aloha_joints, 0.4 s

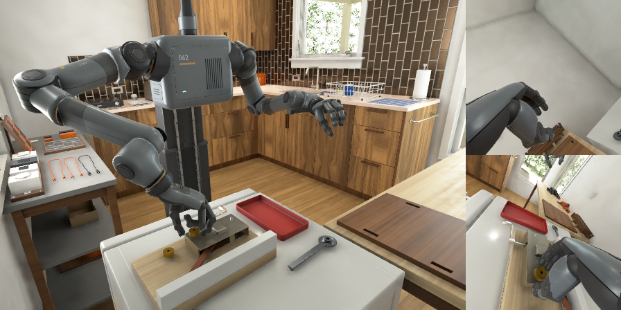R joints 25 78 -49 112 93 -39 -37, 496 -262 84, 1 -1 -100, 45 89 0, 36, tips 17 20 124, 26 73 125, 6 72 124, -13 40 66. L joints -25 34 1 136 50 -19 -15, 508 249 253, 70 -30 -65, -60 25 -76, 36, tips 17 -21 124, 26 -73 125, 6 -73 124, -13 -40 67. Torso joints 782. Camera 1046 -506 482, -78 53 -33, 57 82 -4
[-0.438, 0.600, 0.010, 2.382, 0.879, -0.335, -0.270, 0.37, 0.017, -0.021, 0.124, 0.026, -0.073, 0.125, 0.006, -0.073, 0.124, -0.013, -0.040, 0.067, 0.444, 1.358, -0.851, 1.950, 1.629, -0.686, -0.650, 0.38, 0.017, 0.020, 0.124, 0.026, 0.073, 0.125, 0.006, 0.072, 0.124, -0.013, 0.040, 0.066, 0.782]

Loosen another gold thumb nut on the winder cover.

[-0.438, 0.597, 0.012, 2.384, 0.877, -0.339, -0.268, 0.37, 0.017, -0.021, 0.124, 0.026, -0.073, 0.125, 0.006, -0.074, 0.124, -0.013, -0.040, 0.067, 0.093, 1.240, -0.647, 2.110, 0.706, -0.688, 0.455, 0.38, 0.017, 0.020, 0.124, 0.026, 0.073, 0.124, 0.006, 0.073, 0.124, -0.013, 0.041, 0.066, 0.781]
